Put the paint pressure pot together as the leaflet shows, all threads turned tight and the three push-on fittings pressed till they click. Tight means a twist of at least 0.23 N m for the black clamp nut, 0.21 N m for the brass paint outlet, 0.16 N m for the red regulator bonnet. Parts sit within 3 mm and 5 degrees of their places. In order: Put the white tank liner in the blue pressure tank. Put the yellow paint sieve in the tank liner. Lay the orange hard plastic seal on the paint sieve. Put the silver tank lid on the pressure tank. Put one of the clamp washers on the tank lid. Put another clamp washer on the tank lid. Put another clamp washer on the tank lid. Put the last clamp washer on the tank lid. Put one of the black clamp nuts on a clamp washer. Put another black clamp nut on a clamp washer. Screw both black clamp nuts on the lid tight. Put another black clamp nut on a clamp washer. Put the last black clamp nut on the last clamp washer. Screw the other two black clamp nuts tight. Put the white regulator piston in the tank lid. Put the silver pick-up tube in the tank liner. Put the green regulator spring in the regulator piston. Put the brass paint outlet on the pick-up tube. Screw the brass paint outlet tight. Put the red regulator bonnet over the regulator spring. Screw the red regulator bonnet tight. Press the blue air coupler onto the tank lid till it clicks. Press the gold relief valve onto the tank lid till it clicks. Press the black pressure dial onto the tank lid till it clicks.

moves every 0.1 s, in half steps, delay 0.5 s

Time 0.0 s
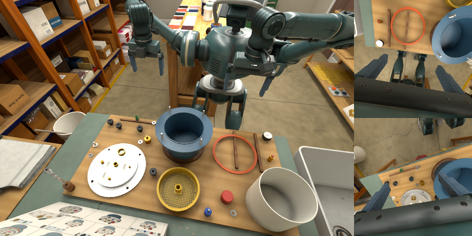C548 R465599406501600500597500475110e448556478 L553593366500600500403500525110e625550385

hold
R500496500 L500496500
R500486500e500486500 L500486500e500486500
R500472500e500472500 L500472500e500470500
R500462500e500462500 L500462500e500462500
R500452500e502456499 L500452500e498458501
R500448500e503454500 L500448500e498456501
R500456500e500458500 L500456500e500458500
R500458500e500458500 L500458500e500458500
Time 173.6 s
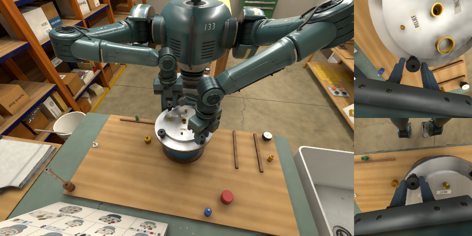C548 R488625382500600501600500495028e414555377 L518625339500600500570500571037e584535353

R501500502501552502500e503494498 L500498500
R501500502500538500500 L500498500502496499500
R501500502500536500500 L501500502
R501500502501536502500
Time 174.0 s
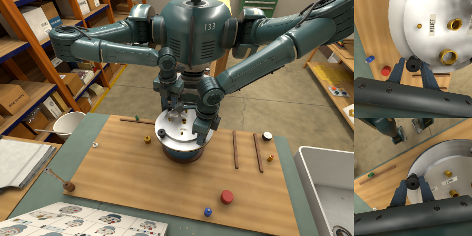C548 R488625382500600501592500462028e414555377 L518625339500600500542500591037e583533354

R501500502501540502500
R501500502500566500500
R501500502500590500500e503492500
R501500502500576500500 L500500500
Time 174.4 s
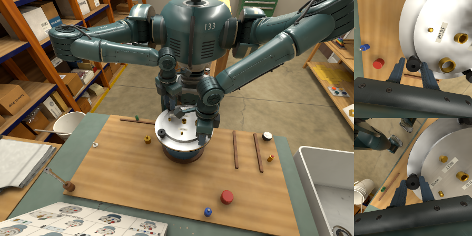C548 R488625382500600501563501423028e415554377 L518625339500600501516499599037e581531354

R501500502500552500500
R500500500500540500500
R500500500500536500500
R500500500500536500500
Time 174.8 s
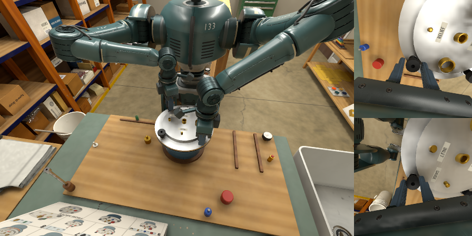C548 R488625382499600501525501403028e415555377 L518625339500600501516499599037e581531354

R500500500500542500500
R500500500500566500500
R500500500500594500500e503492500
R500500500500606500500
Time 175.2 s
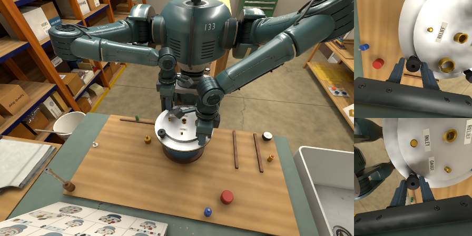C548 R488626382499600501485500401028e415554377 L518625339500600501516499599037e581532354

R500500500500608500500
R500500500500610500500
R500500500500610500500e500498500
R500500500500610500500
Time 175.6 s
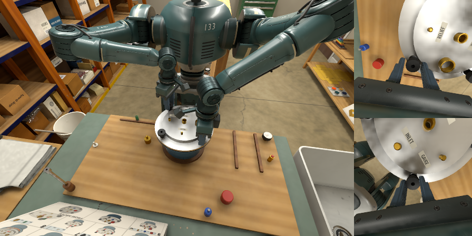C548 R488626382500600501444500417028e415554377 L518625339500600501516499599037e581532354

R500500500500610500500e503492500
R500500500500610500500
R500500500500600500500
R500500500500564500500
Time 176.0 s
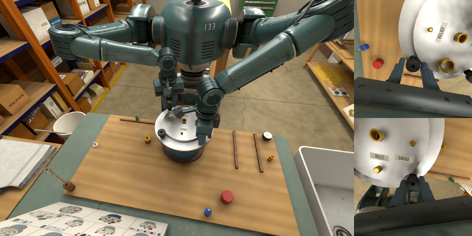C548 R488626382500600500401500485028e415553377 L518625339500600501516499599037e581532354

hold
hold
hold
L500500500498546501488
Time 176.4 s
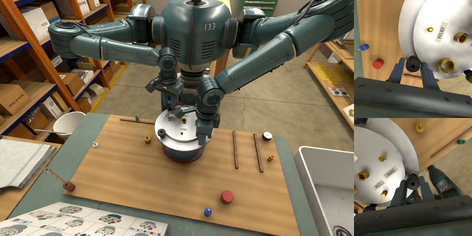C548 R488626382500600500416499555028e415552377 L518625339500600501516499599037e581532354

L500500500498592501500
L500500500500608500500
R500500500500494500510 L498500501500608500500
R500500500500456500508 L500500503500608500500
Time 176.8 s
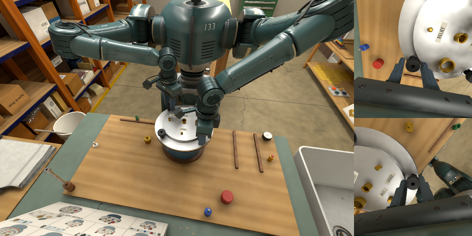C548 R488626382499600500435499576028e415552377 L518625339500600501516499599037e581532354

R500500500502416499500e500498500 L500500503500608500496e506516495
R500500500502400499500 L500500503500608500500
R500500503500398500500 L500500503500608500500
R500500503500396500500 L501500502500610500500
